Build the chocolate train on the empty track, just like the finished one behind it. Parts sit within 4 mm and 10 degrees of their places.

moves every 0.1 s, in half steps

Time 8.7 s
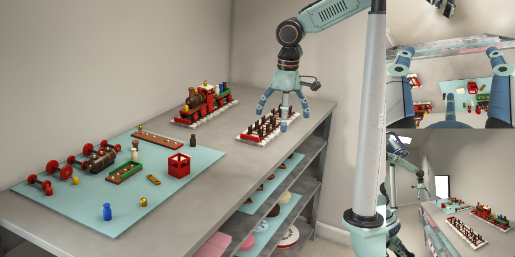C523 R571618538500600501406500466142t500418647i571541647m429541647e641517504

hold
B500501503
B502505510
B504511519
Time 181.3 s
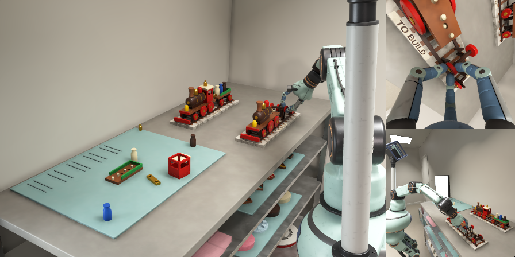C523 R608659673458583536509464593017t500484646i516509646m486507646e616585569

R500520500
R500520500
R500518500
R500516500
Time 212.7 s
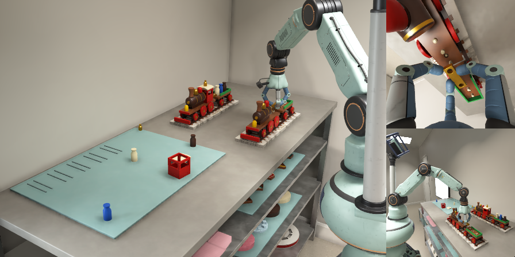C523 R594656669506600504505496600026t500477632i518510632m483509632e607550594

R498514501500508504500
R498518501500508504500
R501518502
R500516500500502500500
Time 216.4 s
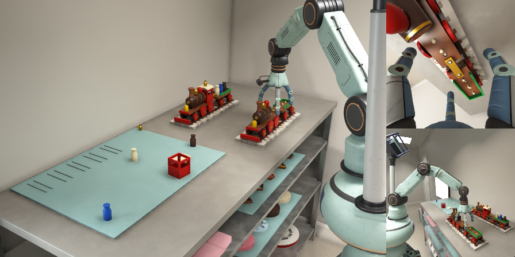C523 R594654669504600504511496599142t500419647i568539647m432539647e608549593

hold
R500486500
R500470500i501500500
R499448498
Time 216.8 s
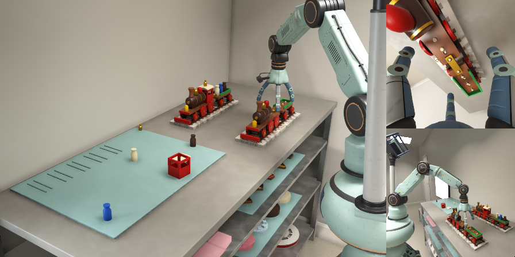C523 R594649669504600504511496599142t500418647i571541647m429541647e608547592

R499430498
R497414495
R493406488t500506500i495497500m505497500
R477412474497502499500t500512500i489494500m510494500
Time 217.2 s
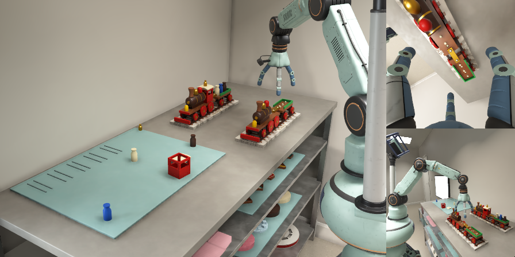C523 R592630667504600504511496599141t500421647i568539647m432539647e609541586

R462434458494504499500t500511500m510494500
R447464441494506499500t500509499i491495499m509495499
R438492428493506497500t500506500i490495500m509495500
R434510424493504497500t500506500i490494500m509495500
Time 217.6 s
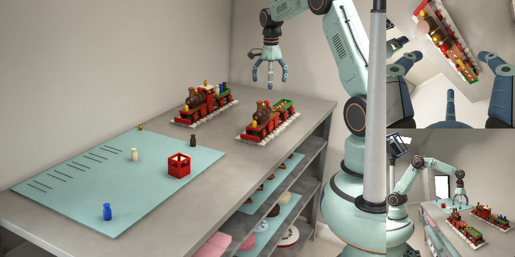C523 R580624653506600500515499599114t500433647i555532647m444532647e606535577

R432520425493504497500t500506500i489494500m510494500
R433524426t500507500i490494500m510494500
R434524424496502498500t500507500i490494500m510494500
R435522422496502498500t500508500i490494500m510494500
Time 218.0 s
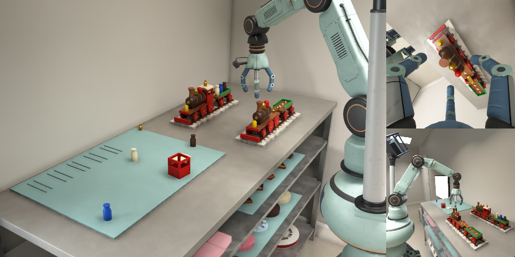C523 R565629636508600497517502599090t500442647i543525647m456525647e601533570

R434524424496500498500t500508500i496497500m504498500
R432524425t500509500i496497500m504498500
R435522425497500499500t500509500m503498500
R436522424t500501500i498499500m502499500
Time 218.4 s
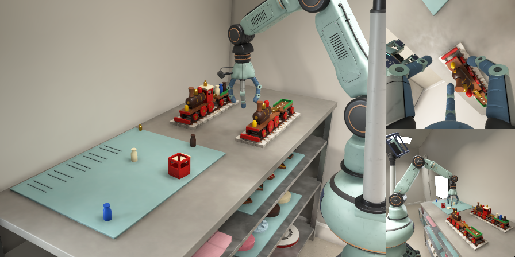C523 R551634619509599496517503599075t500452647i538522647m461522647e596532564

R434524424499500498500t500501499i495497499m506497499
R434524424t500505500i499500500m501499500
R435522425500498500500t500504500i497499500m503498500
R435522425501498502500t500504500i501501500m499501500
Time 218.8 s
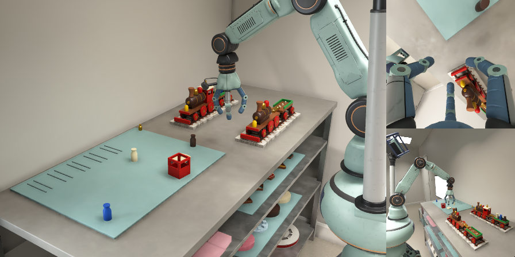C523 R536639603510599496516502599069t500455647i536521646m464521647e589533559

R434524424
R436524424502500503500
R435522425
R434522424500500504500
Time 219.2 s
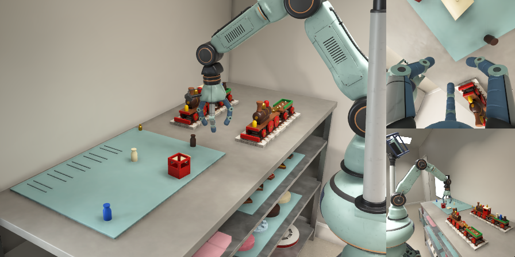C523 R521644586509600498516501599070t500456646i537521646m463522647e582535554

R434522424500500504500
R436522427501500506500
R435522425501502506500
R434522424503502508500
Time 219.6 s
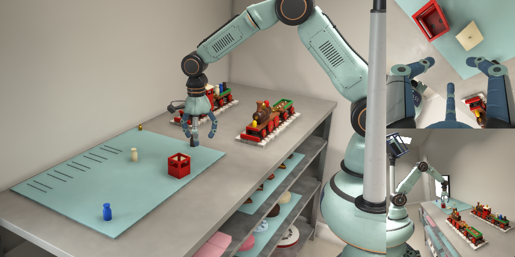C523 R507649569505600500517500599070t500456646i537521646m463522647e574539548

R436522424503502508500
R445518435501504506500
R453518447500504507500
R469518465
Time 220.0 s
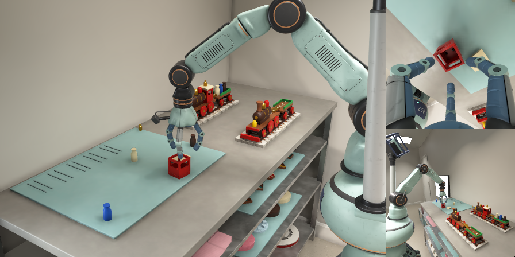C523 R495654556500600501519499598070t500456646i537521646m463522646e567544543

R483520480
R493512493499500503500
hold
hold
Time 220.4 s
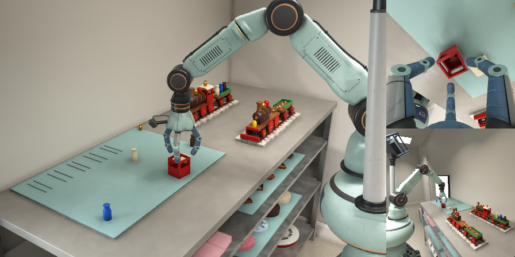C523 R494656554499600501519500598070t500456646i537521646m463522647e566545542

hold
hold
R502514499
R502528499
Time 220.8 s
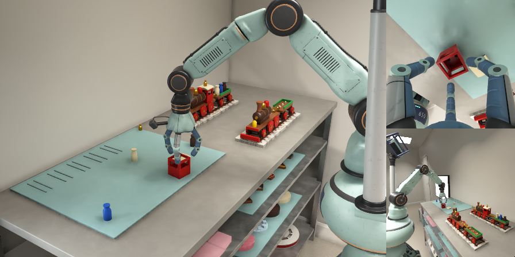C523 R494658554499600500519500598070t500456646i537521646m463522647e565545542

R500544500
R501550502t500505500i496498500m504497500
R501544502
R500532500t500505500i496498500m504497500
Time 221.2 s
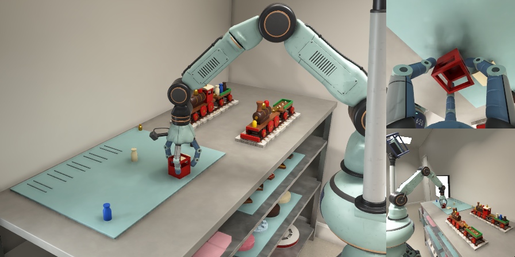C523 R494667554499600500519500598063t500460646i534520646m466520647e561550543

R500516500t500505500i496498500m504498500
Rt500501500i499499500m502499500
Rt500504499i495497499m506496499
Ri494496499
Rt500505499i493496499m507495498
hold
Rt500505499
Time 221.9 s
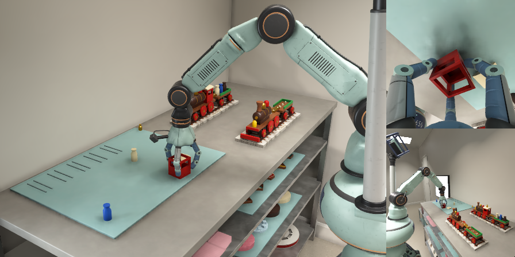C523 R494668554499600500519500598060t500462646i532519647m467519646e561551543

Ri495497499
R500498500
R500486500
R501470502
R506446506500502500500
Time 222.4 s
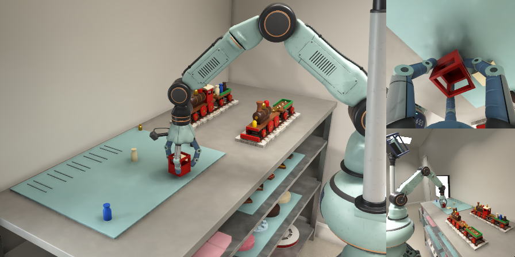C523 R494665554499600500519500598060t500461646i532519647m467519646e562549543

R516430514501506497500
R531426535500512496500
R547432553499520494500
R558452567499526494500
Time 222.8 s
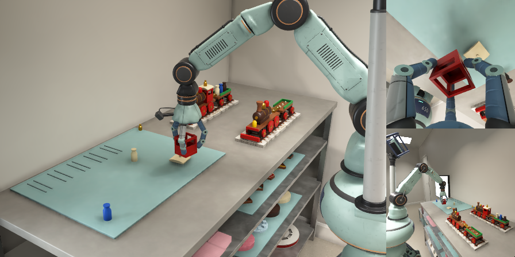C523 R501650561501600500528500596060t500461646i532519647m467519646e571541545

R566466576499528494500
R568474580499528494500
R568474580499530494500
R569476577500532493500
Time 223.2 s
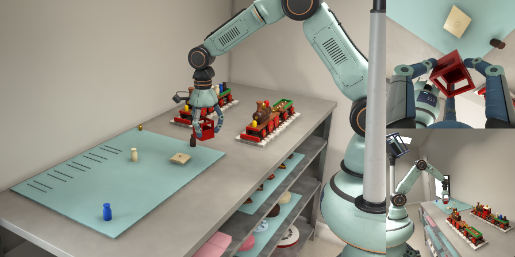C523 R516644578505600498548500588060t500461646i532519647m467519646e580535550

R567476578500532493500
R568476580500532496500
R570474579501534497500
R569474577501534497500
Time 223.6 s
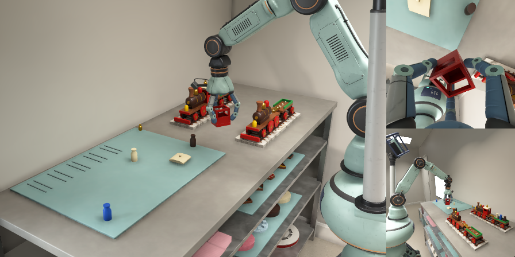C523 R531638596507600496569498573060t500461646i532519647m467519646e588532556

R567476578501532497500m505495499
R566476576503532498500
R568474580503534498500
R568474580502532499500
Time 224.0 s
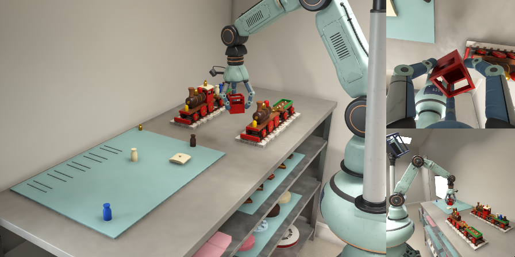C523 R546633613507600495585497553060t500461646i532519647m467519647e595531560

R567476578503532501500
R566476576504532500500
R569474577504532500500
R568474580506532501500
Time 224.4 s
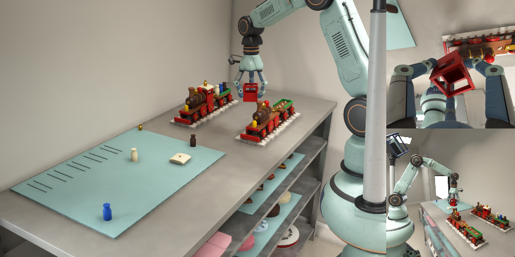C523 R561627630505600495595497530060t500461646i532519647m467518647e601531566

R568476580506530501500
R569480577506530501500
R568488575506528501500
R562510570507526503500
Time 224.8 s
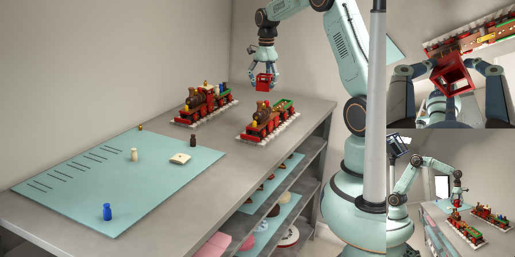C523 R577623648502600498600498508060t500461646i532519647m467518647e606533573

R551536560507522503500
R535558542504514500500
R518570522502506499500
R507560507503502501500
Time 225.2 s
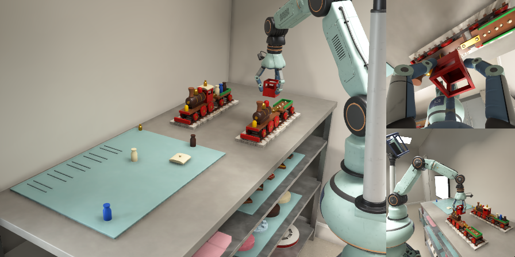C523 R585634657501600500600499496060t500461646i532519647m467518647e607538581

R501538502
R499518498
hold
hold
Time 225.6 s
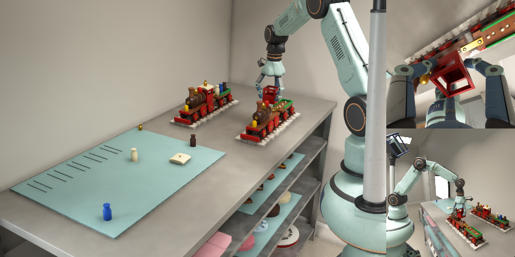C523 R585640658500600501600500496060t500461646i532519647m467518647e607539582

hold
hold
R502510499502500499500
R502522499
R500538500502500499500
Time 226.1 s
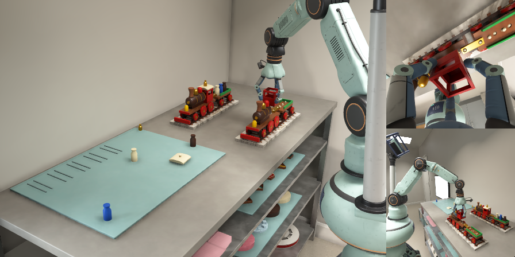C523 R585643658501600502600499496060t500461646i532519647m467518647e606539582

R500548500
R500546500
R500536500
R502526499
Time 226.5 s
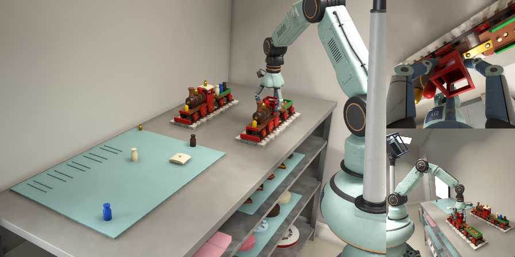C523 R585652658501600502600499496060t500461646i532519647m467518647e605543586

R500518500
R500510500
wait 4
Rt500503499i498498499m503498499
Rt500499500i500500501m501500500
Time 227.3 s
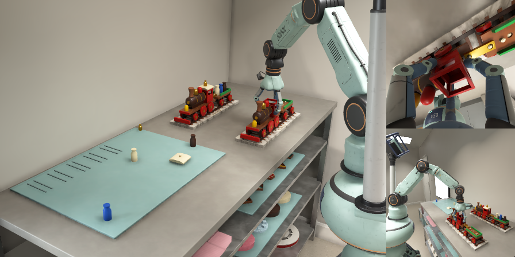C523 R585654658501600502600499496060t500461646i532519647m467518647e605544587

Rt500498500i502501500m498501500
Rt500496500i504502500m496502500
Rt500496500i504502500m496502500
Ri504503500m496502500
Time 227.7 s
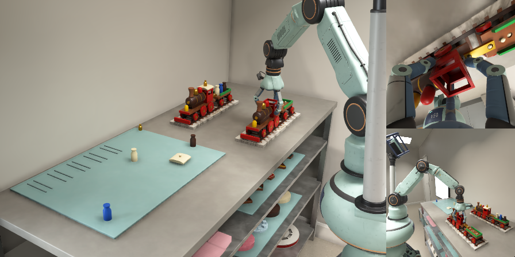C523 R585654658501600502600499496067t500457646i536520647m464520647e605544587

Ri503502500
Rm499501500
hold
hold
R500486500
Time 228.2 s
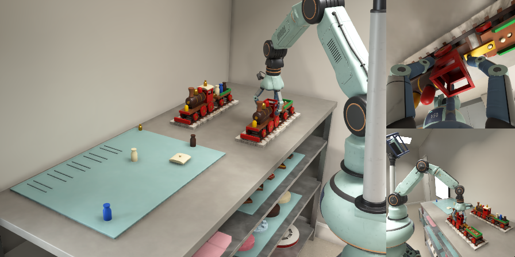C523 R585654658501600502600499496072t500456646i538522647m462522647e605544587

R500468500
R500444500
R499422498
R494406494
